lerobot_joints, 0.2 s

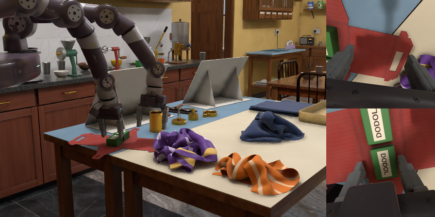R joints -46 66 24 66 21 14 -46, 387 180 845, 7 20 -98, 95 -30 1, 62. L joints 8 74 10 61 10 41 -122, 537 228 865, -9 -12 -99, 96 -29 -5, 94. Torso joints 843. Base. Camera 580 -1251 1256, 0 98 -21, 100 0 -1
{"right_j1.pos": -46.4, "right_j2.pos": 65.7, "right_j3.pos": 24.3, "right_j4.pos": 65.7, "right_j5.pos": 21.3, "right_j6.pos": 13.7, "right_j7.pos": -46.1, "right_grip.pos": 66, "left_j1.pos": 7.6, "left_j2.pos": 74.5, "left_j3.pos": 9.9, "left_j4.pos": 60.7, "left_j5.pos": 9.7, "left_j6.pos": 41.0, "left_j7.pos": -122.1, "left_grip.pos": 100, "t1.pos": 843.4, "forward.pos": 0.0, "left.pos": 0.0, "turn_left.pos": 0.0}

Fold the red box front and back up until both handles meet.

{"right_j1.pos": -50.6, "right_j2.pos": 62.2, "right_j3.pos": 24.4, "right_j4.pos": 71.1, "right_j5.pos": 17.8, "right_j6.pos": 11.3, "right_j7.pos": -38.8, "right_grip.pos": 66, "left_j1.pos": 6.5, "left_j2.pos": 74.2, "left_j3.pos": 10.4, "left_j4.pos": 61.2, "left_j5.pos": 9.7, "left_j6.pos": 39.4, "left_j7.pos": -121.1, "left_grip.pos": 100, "t1.pos": 843.3, "forward.pos": 0.2, "left.pos": -0.1, "turn_left.pos": 0.0}
